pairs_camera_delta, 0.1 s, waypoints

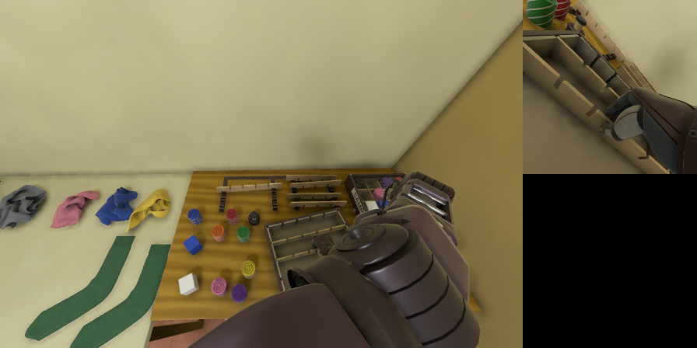R 217 298 684, 4 59 80, -23 -78 59, 1, tips 14 33 104, 20 46 105, 6 46 105, -8 36 47, -18 36 43. Base. Camera 1586, 0 -63 -78

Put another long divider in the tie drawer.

position x=+0 y=+0 z=+0 rotation rx=+0.0 ry=+0.0 rz=+0.0 grip=-1 thumb thumb_x=+1 thumb_y=+0 thumb_z=+0 index index_x=+0 index_y=-1 index_z=+0 middle middle_x=+0 middle_y=-1 middle_z=+0 ring ring_x=+0 ring_y=+0 ring_z=+0 little little_x=+1 little_y=-1 little_z=+1 | base forward=+0 left=+0 turn_left=+0.0
